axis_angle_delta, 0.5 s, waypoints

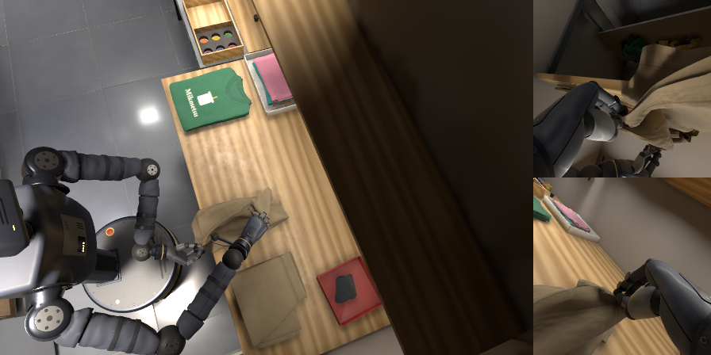R 709 -43 895, 39 34 -86, 63 58 52, 0, tips 15 49 120, 22 57 126, 3 57 126, -13 50 122, -27 51 110. L 461 -77 818, 97 21 10, -22 66 72, 0, tips 9 -54 118, 22 -52 125, 3 -61 128, -12 -49 122, -28 -51 109. Base. Camera 594 -261 2136, 15 29 -95, 97 -25 7

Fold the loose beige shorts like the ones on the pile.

right position: 1.4 -3.9 -3.9; rotation: 0.31 -0.32 -0.89 8.1; thumb: 0.6 2.8 -1.8; index: -0.3 -2.6 -1.3; middle: 0.2 -1.2 -0.6; ring: 0.0 0.0 -0.1; little: 0.0 0.1 0.0
left position: 0.0 0.0 0.0; rotation: 0.77 -0.62 0.15 0.1; thumb: 1.1 -2.3 -1.5; index: -0.3 2.0 -1.0; middle: 0.2 1.8 -0.9; ring: 0.0 -0.1 0.0; little: 0.0 0.0 0.0
base: 0.0 0.0 0.0
